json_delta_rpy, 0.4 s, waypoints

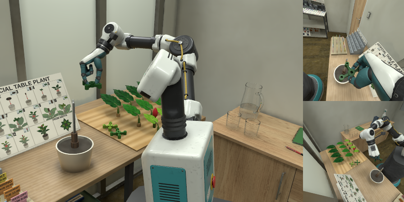R 472 -340 350, -23 30 -93, 81 58 -1, 9, tips 15 29 124, 17 63 125, 7 45 63, -10 43 56, -22 41 51. Base. Camera -118 768 823, 27 -88 -40, -95 -31 6

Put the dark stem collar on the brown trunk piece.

{"arm": {"position": {"x": 36.4, "y": 80.3, "z": -7.7}, "rotation": {"roll": 0.3, "pitch": -0.4, "yaw": -22.8}, "grip": 0.00, "thumb": {"thumb_x": 2.2, "thumb_y": 21.5, "thumb_z": -7.6}, "index": {"index_x": 2.3, "index_y": -22.0, "index_z": -8.2}, "middle": {"middle_x": 0.0, "middle_y": 0.1, "middle_z": 0.0}, "ring": {"ring_x": -0.1, "ring_y": 0.2, "ring_z": -0.1}, "little": {"little_x": 0.7, "little_y": -0.8, "little_z": 0.7}}}
